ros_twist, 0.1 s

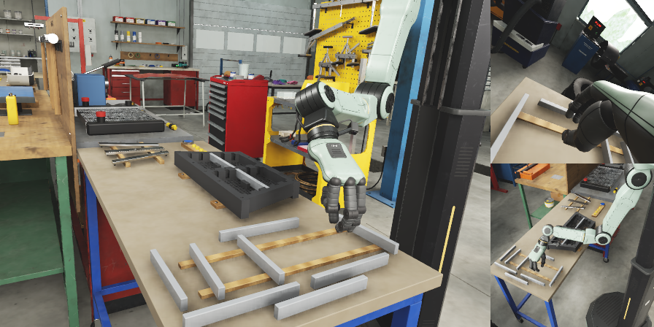R 381 466 82, 0 5 -100, -16 99 5, 24, tips 19 34 149, 30 77 150, 8 78 149, -13 48 80. Base. Camera 667 1161 398, -12 -95 -28, -99 11 5

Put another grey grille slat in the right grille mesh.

twist: {linear: {x: -0.063, y: 0.147, z: -0.037}, angular: {x: -0.03, y: -0.02, z: 0.61}}
gripper: {position: 0.024}
thumb: {thumb_x: 0.000, thumb_y: 0.000, thumb_z: 0.000}
index: {index_x: 0.000, index_y: 0.000, index_z: 0.000}
middle: {middle_x: 0.000, middle_y: 0.000, middle_z: 0.000}
ring: {ring_x: 0.000, ring_y: 0.000, ring_z: 0.000}
cmd_vel: {linear: {x: 0.000, y: 0.000}, angular: {z: 0.00}}
